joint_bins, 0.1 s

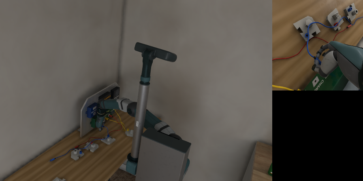R joints -72 73 42 57 -112, 310 657 870, 63 14 -76, -77 2 -64, 1, tips 18 35 106, 22 56 108, 6 46 61. Torso joints 671. Base. Camera -1124 -303 2020, 81 40 -42, 48 -87 11

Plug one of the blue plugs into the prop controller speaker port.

128 128 128 128 128 0 128 128 128 128 128 128 128 128 128 128 128 128 128
